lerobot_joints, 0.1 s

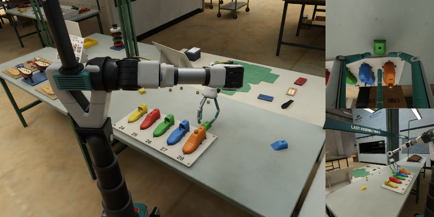R joints 56 77 -80 81 -82 82 -24, 367 -463 59, -28 20 -94, -88 -44 17, 63, tips 0 -38 200, 32 19 200, -33 19 199. Torso joints 495. Base. Camera -789 -514 954, 80 19 -57, 17 -98 -10
{"j1.pos": 56.1, "j2.pos": 76.8, "j3.pos": -80.3, "j4.pos": 80.6, "j5.pos": -81.6, "j6.pos": 81.7, "j7.pos": -24.5, "grip.pos": 36, "thumb_x.pos": 0.0, "thumb_y.pos": -38.1, "thumb_z.pos": 199.6, "index_x.pos": 32.4, "index_y.pos": 19.1, "index_z.pos": 199.8, "middle_x.pos": -33.0, "middle_y.pos": 18.8, "middle_z.pos": 199.3, "t1.pos": 494.6, "forward.pos": 0.0, "left.pos": 0.0, "turn_left.pos": 0.0}

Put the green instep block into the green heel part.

{"j1.pos": 55.9, "j2.pos": 76.6, "j3.pos": -80.5, "j4.pos": 80.4, "j5.pos": -81.6, "j6.pos": 81.3, "j7.pos": -24.6, "grip.pos": 36, "thumb_x.pos": 0.0, "thumb_y.pos": -38.4, "thumb_z.pos": 199.6, "index_x.pos": 32.2, "index_y.pos": 18.9, "index_z.pos": 199.8, "middle_x.pos": -32.7, "middle_y.pos": 18.4, "middle_z.pos": 199.3, "t1.pos": 494.6, "forward.pos": 0.2, "left.pos": 0.0, "turn_left.pos": 0.0}
